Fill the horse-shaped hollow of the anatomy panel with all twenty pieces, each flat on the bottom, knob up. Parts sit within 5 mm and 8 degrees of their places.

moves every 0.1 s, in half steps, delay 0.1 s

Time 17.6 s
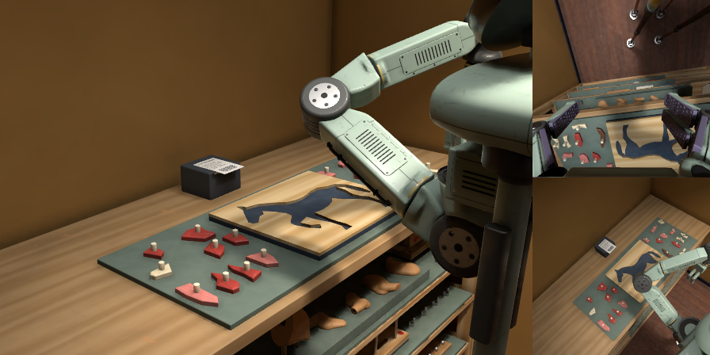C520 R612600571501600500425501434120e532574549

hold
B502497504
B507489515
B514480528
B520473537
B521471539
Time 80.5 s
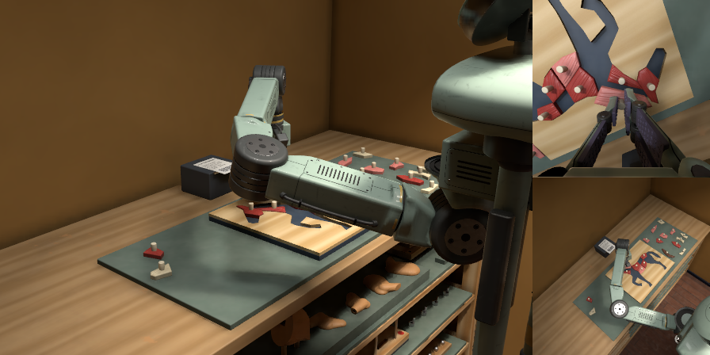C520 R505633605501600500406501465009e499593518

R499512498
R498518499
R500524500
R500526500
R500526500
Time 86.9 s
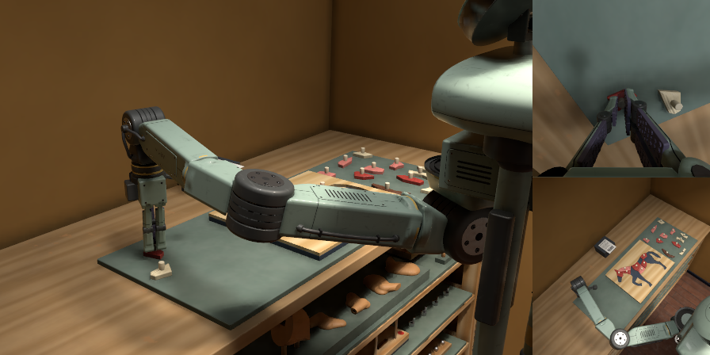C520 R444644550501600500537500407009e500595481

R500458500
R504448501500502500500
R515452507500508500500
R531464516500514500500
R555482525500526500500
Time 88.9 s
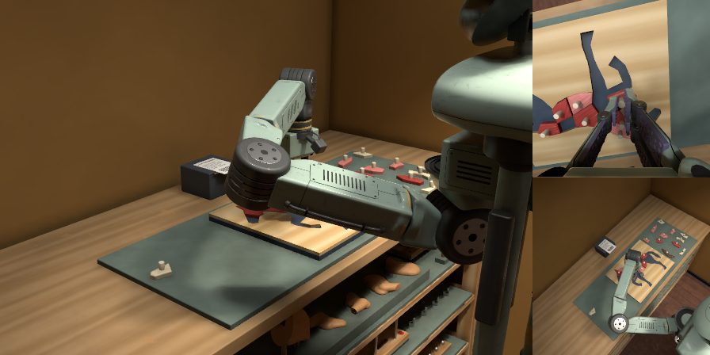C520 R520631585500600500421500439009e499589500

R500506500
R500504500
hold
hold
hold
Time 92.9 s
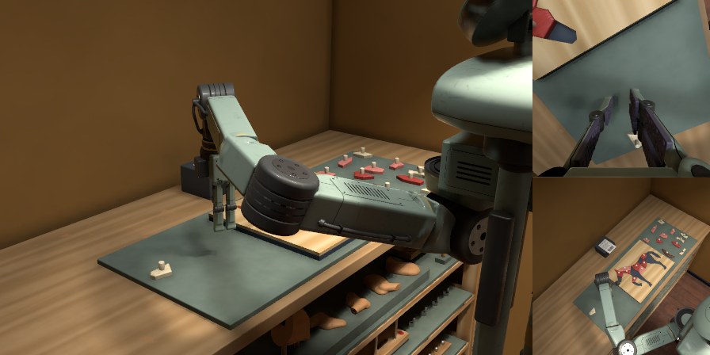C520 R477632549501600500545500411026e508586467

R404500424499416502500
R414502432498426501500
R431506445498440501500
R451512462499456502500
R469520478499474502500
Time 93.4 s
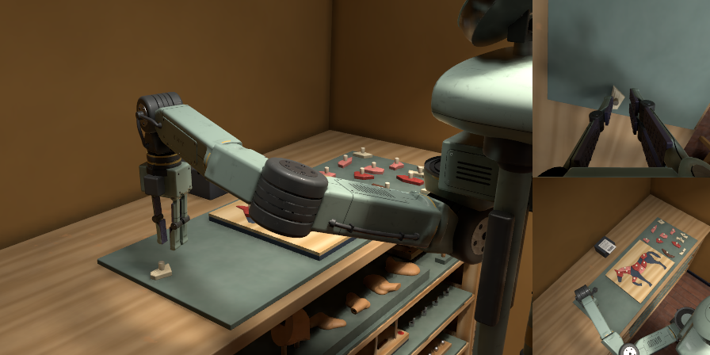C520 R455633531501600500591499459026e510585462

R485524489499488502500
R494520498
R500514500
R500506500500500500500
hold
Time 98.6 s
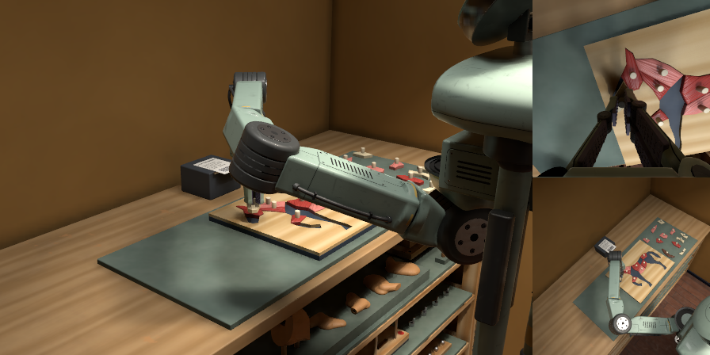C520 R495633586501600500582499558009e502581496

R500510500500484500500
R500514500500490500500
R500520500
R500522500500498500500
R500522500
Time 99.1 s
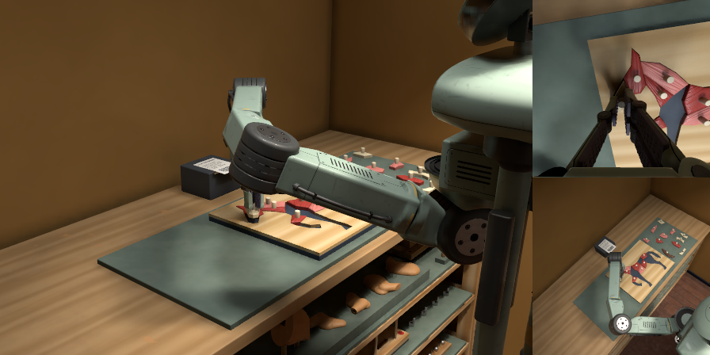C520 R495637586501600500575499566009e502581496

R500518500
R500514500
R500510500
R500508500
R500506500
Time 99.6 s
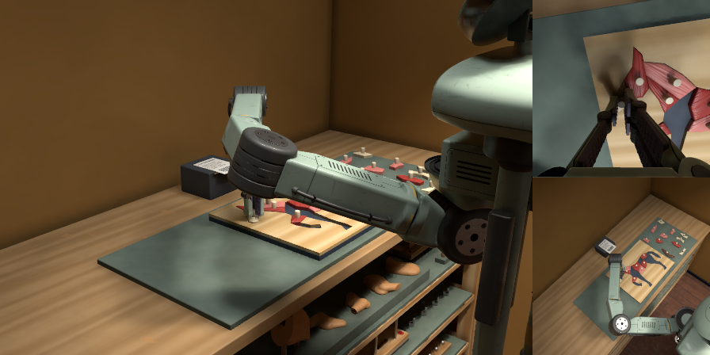C520 R495641586501600500575499566009e501583495

hold
hold
R500504500498500499512
hold
R500504500500500500500
hold
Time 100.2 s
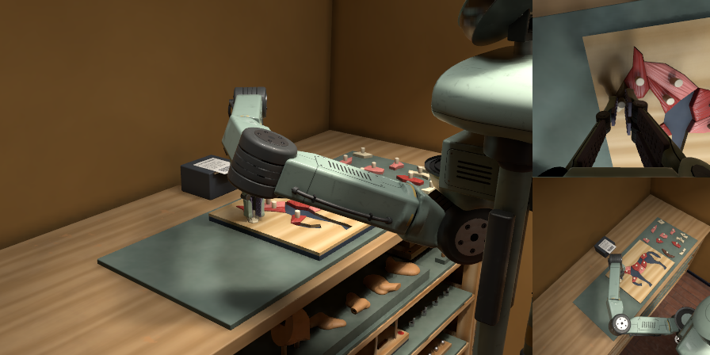C520 R495641586501600500575500566014e501583496

hold
hold
R500494500
R500482500
R500468500
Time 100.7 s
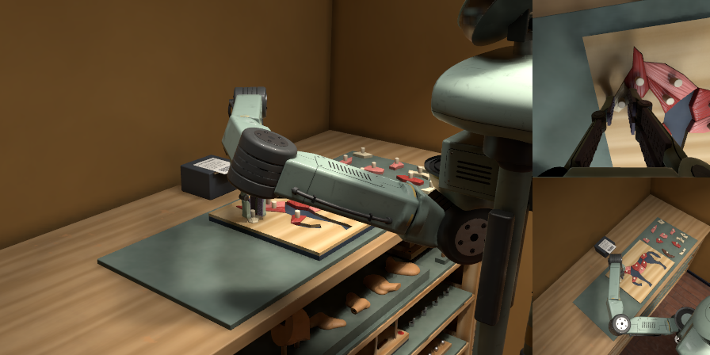C520 R495640586501600500575499566021e501583496

R500456500
R498452499
R500454500
R500466500
R499476502
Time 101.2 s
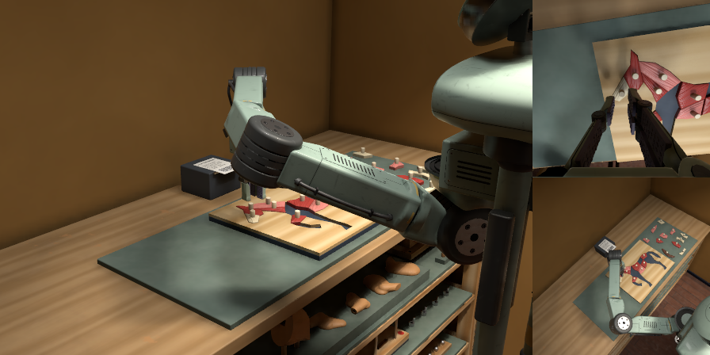C520 R495629585501600500575499566021e503578496

R500488500
hold
hold
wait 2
B499497500
B499493500
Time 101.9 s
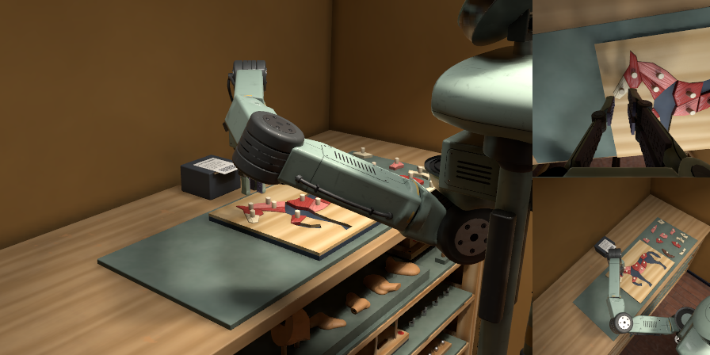C520 R495627586501600500575499566021e504577496

B499489500
B498485500
B498481500
B497478500
B497476499
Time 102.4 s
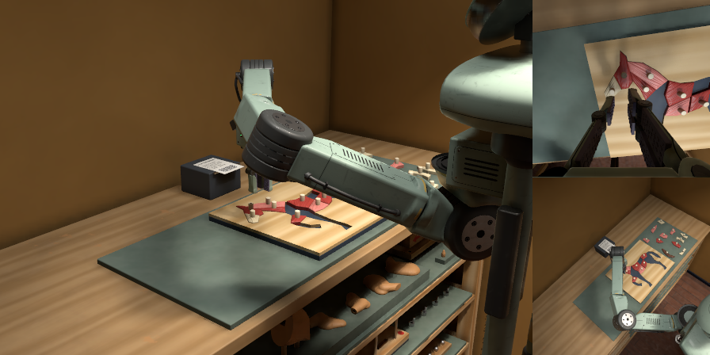C520 R499627590501600500575499566021e508577501

B497473499
B496469500
B496466500
B496464500
B495462500
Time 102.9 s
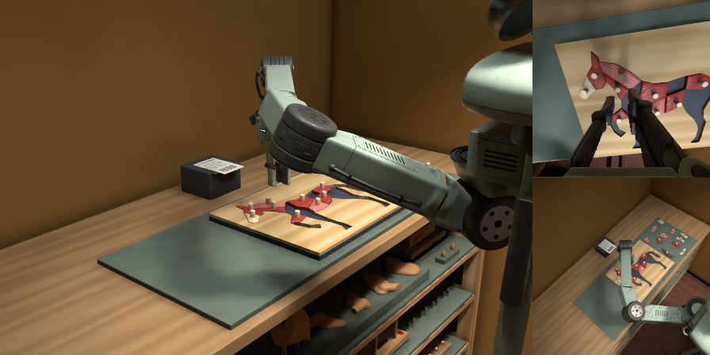C520 R511627600501600500575499566021e520577511

B495460500
B495458499
B495457499
B494455500
B494454500
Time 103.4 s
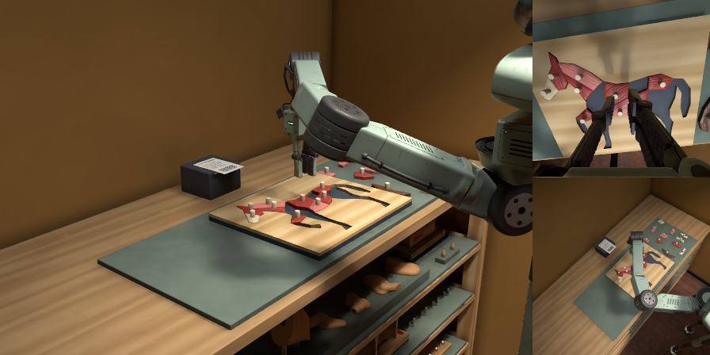C520 R527627615501600500575499566021e536577526

B494454500
B495454500
B495455500
B495455499
B494456499
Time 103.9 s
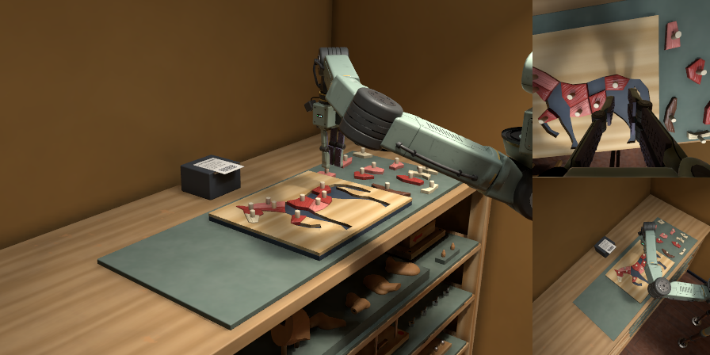C520 R545627632501600500575499566021e554577543

B495457500
B495458500
B495460500
B495462499
B496464500
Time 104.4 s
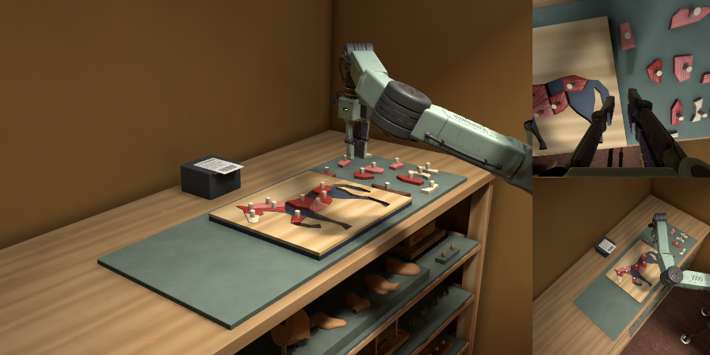C520 R562627647501600500575500566021e571577558

B496466500
B496469500
B496473499
B497475500
B498479500
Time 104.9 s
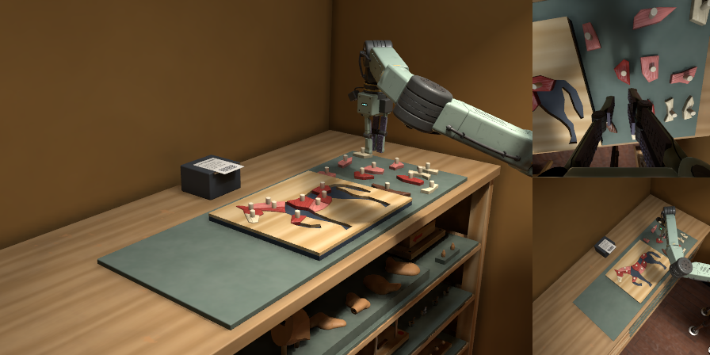C520 R576627659500600500575500566021e584577570

B498482500
B498486500
B499489500
B499493500
hold
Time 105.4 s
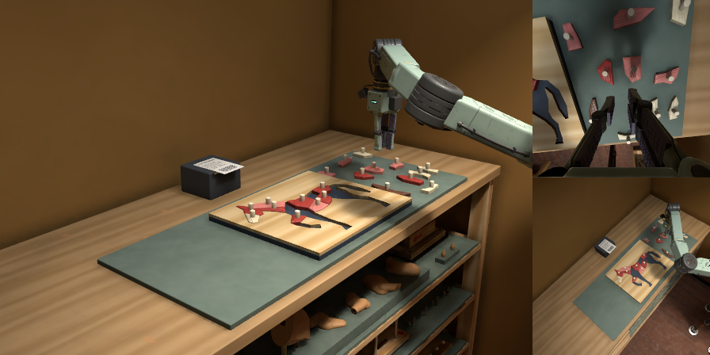C520 R582627666500600500575500566021e590577576

hold
hold
hold
hold
hold
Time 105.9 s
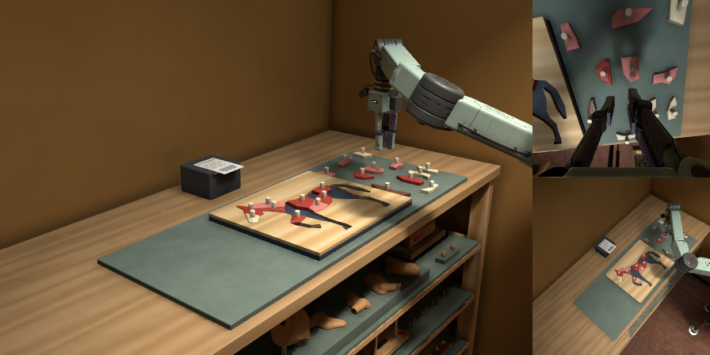C520 R583627666501600500575499566021e591577577

R498502499500504500500
R496504501500508500505
R489508501500522500500
R483512501500538500500
R475516501500556500500
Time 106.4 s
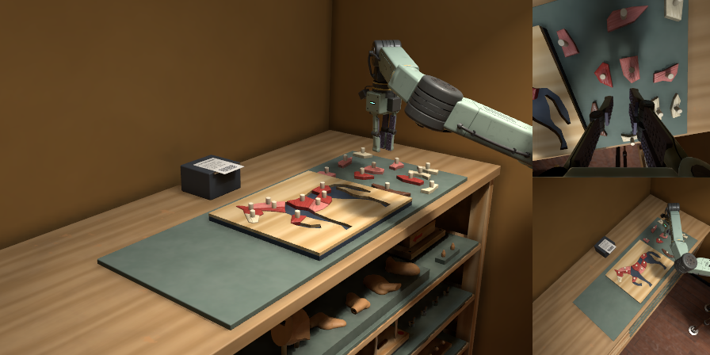C520 R581628666501600500582499557026e591578577

R468518503500572500500
R464520501500582500500
R464520501500582500500
R468520503502574501500
R476518503502558501500
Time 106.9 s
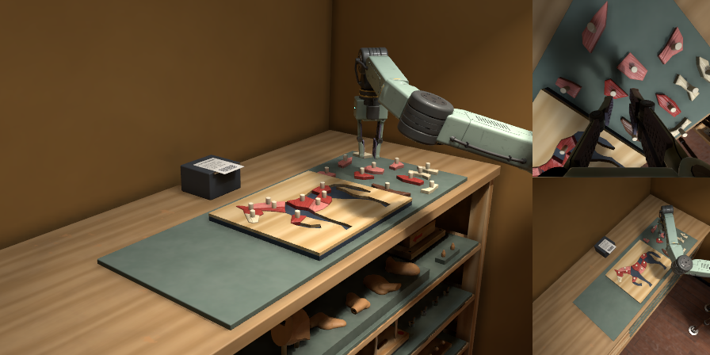C520 R572633666501600500600499493026e587586579

R485514502500538500500
R490512499500522500500
R496510499
R498508499
R500504500499500502500
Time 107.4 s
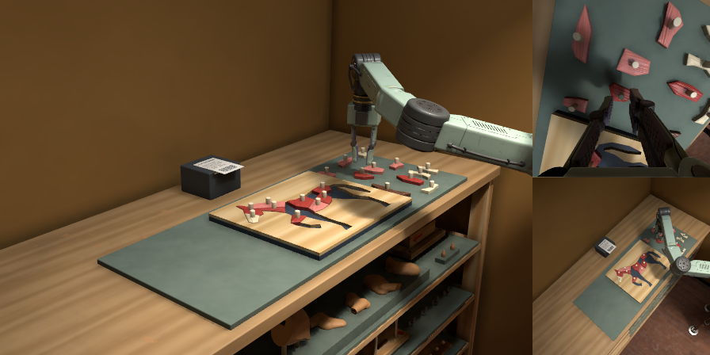C520 R569637667501600500595499468026e586591579

hold
R500500500500500500500
R500500500
hold
R500504500
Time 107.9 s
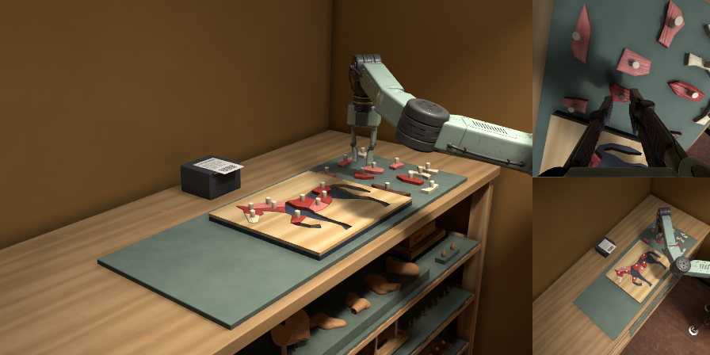C520 R569637667501600500595500468026e586591579

R500510500
R500520500
R498524499
R498522499
R500518500
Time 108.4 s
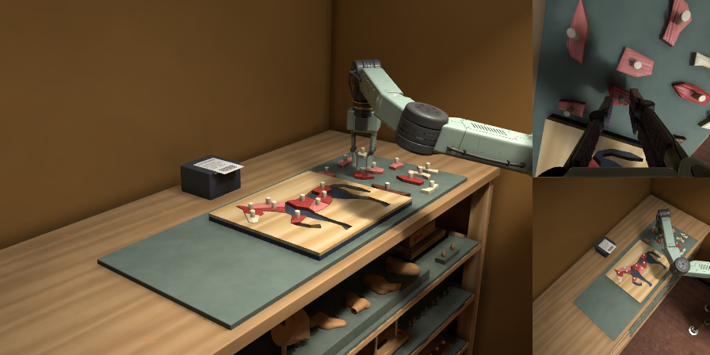C520 R569641666501600500595500468026e586592579

R502514501
R500510500500500500474
hold
hold
hold
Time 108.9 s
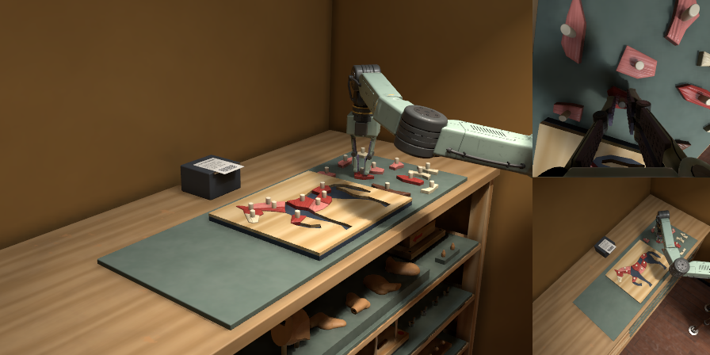C520 R569644667501600500595499468014e585594578

hold
hold
hold
hold
R500498500
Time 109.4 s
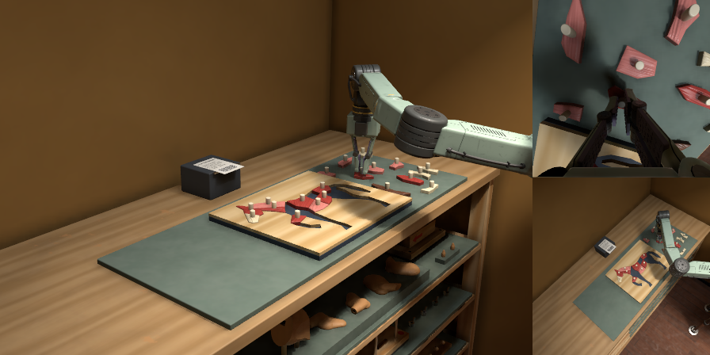C520 R569644667501600500595500468009e585594578

R500486500
R500472500
R500456500
R499446498500498500500
R493448489500490500500
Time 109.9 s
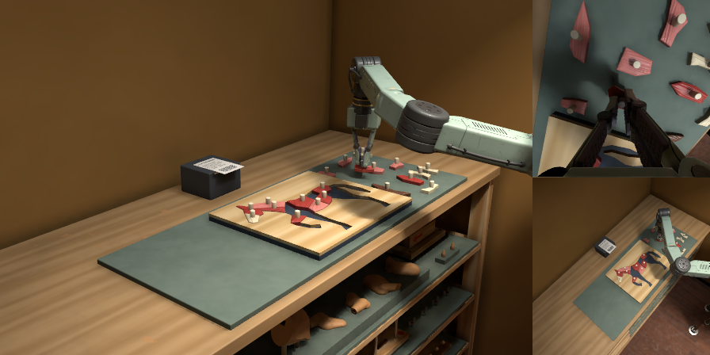C520 R569637666501600500595500468009e586591579

R488462478500478500500
R476482461500460500500
R466494446498444499500
R457500430498430499500
R451500422500420500500
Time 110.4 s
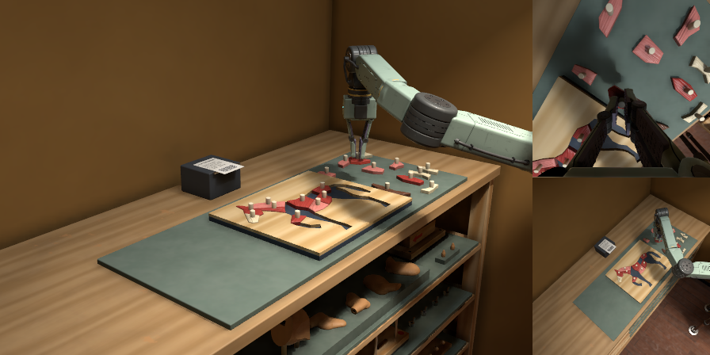C520 R563630657501600500600499502009e588586573

R448500417500416500500
R448500417500414500500
R447502415498412501500
R447500415498412501500
R447500415498412499500
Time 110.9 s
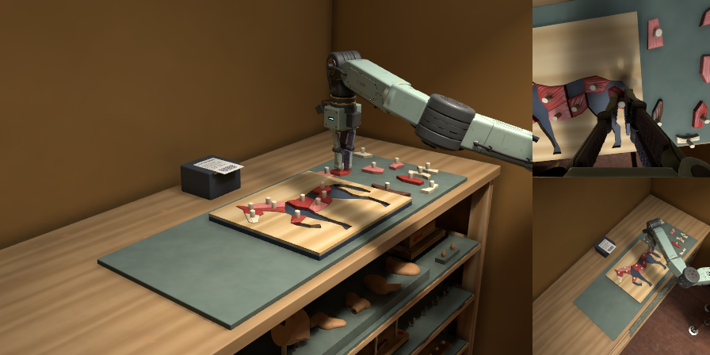C520 R550630635501600500569500572009e592583558

R447500415500412500500
R446500416499414502500
R446500416498414501500
R449500420498416501500
R449500420499416502500
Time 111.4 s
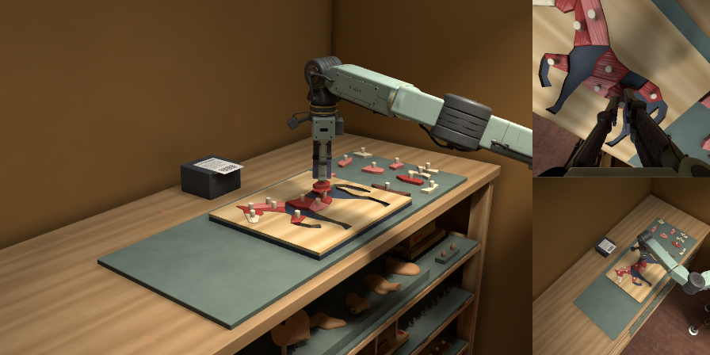C520 R535630612501600500497500600009e597581548

R455500428499426502500
R464502441500440500500
R473504458498456499500
R483506474498472499500
R493506489499488502500
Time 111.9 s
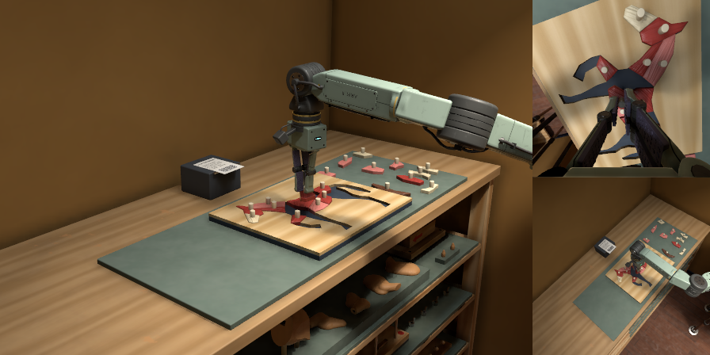C520 R526631597501600500444500583009e599580545

R497508495499496502500
R501508498
hold
R499502502
hold
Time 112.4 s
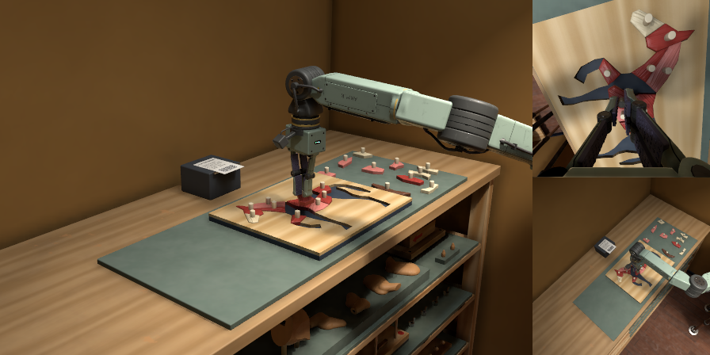C520 R525633596500600500441500581009e599580544

hold
hold
R498502499500492500500
R498506499500484500500
R498510499500484500500
R500514500500488500500
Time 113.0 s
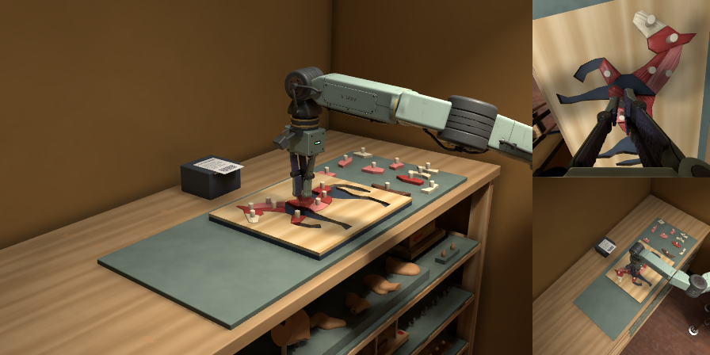C520 R525633596500600500436500577009e598581545

R500518500
R500522500
R500522500
R500520500
R501514498
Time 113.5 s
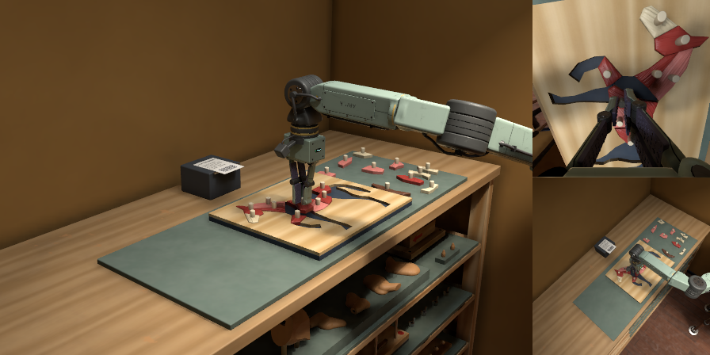C520 R525638596501600500432501574009e598582544

R502510499
R502506501500502500500
R502506501
hold
hold
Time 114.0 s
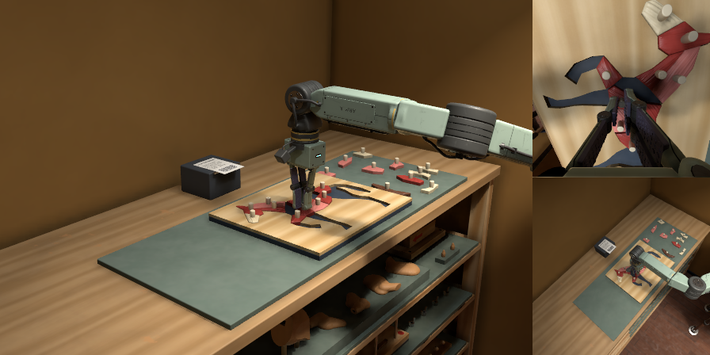C520 R525641596500600500433500574009e598583543

R500502500501500498512
hold
R500502500500500500500
hold
hold
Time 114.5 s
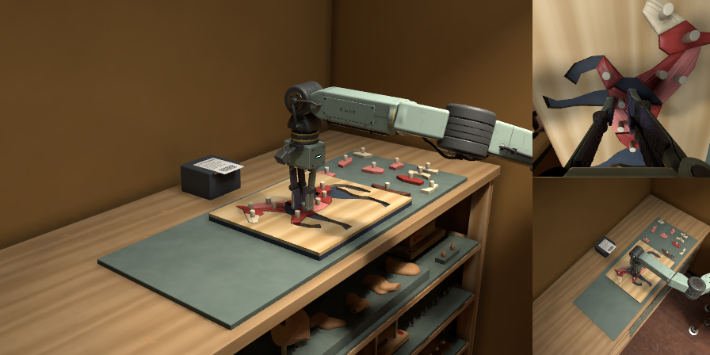C520 R525641596501600500433500574021e598584543

hold
R499494502
R499486502
R500474500
R500464500
R503462505500500500505
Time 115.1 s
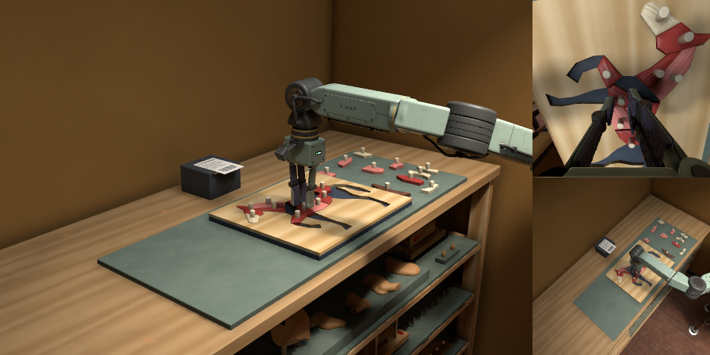C520 R525638596501600500433500574021e598582543

R504470516500502500500
R508482534500504500500
R515490559500506500500
R525498583500508500500
R530500606500512500500
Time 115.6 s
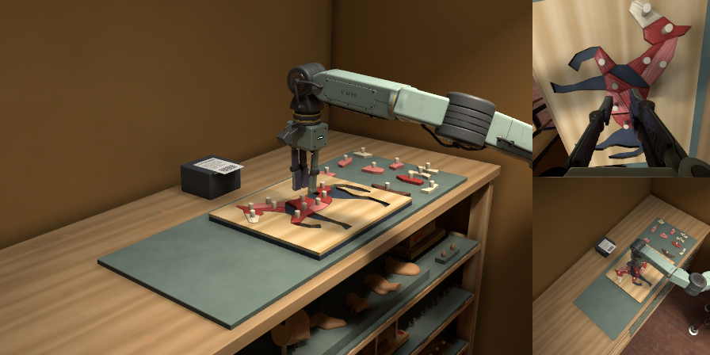C520 R527632603501600500435500576026e598579548

R533500617500512500500
R535500624500512500500
R536500628500514500500
R535500626500514500500
R535500626502512501500
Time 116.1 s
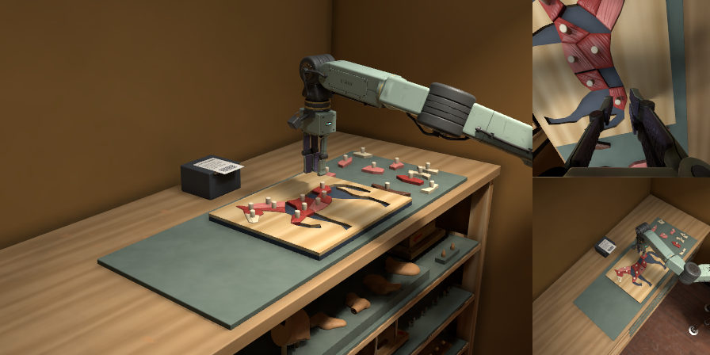C520 R536631633501600500444501583026e592578564

R534500619502512501500
R529502603502510501500
R524506585502510501500
R518512564
R510520536500504500500
